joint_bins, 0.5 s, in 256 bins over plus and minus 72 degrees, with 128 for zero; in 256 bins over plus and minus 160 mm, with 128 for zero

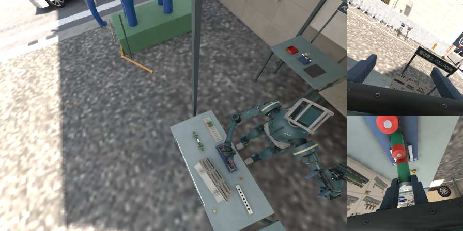R joints 61 14 -68 66 88 -63 -52, 539 49 128, 0 64 -77, -100 -1 0, 25. L joints 33 77 47 134 76 -93 -130, 316 400 646, 99 8 -7, 9 -96 28, 110. Torso joints 464. Base. Camera 1011 118 1743, -7 -45 -89, -92 37 -12

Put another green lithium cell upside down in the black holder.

122 124 128 118 127 133 118 39 128 128 128 128 128 128 128 255 128 128 128 128
